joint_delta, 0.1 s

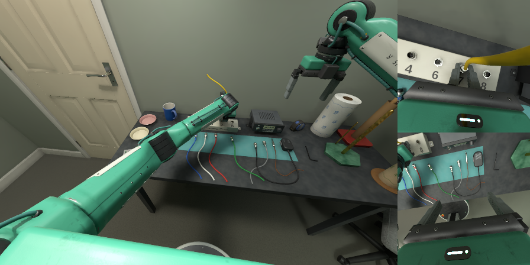R joints 96 46 -69 88 -87 115 -136, 621 -308 349, 0 0 -100, 0 -100 0, 110. L joints 66 -6 -58 47 26 -77 51, 819 -52 61, 50 4 -87, 9 -100 0, 17. Torso joints 563. Camera 138 8 597, 71 9 -70, 12 -99 0

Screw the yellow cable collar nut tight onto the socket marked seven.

R500501500499500500499500 L488554510549616566233496
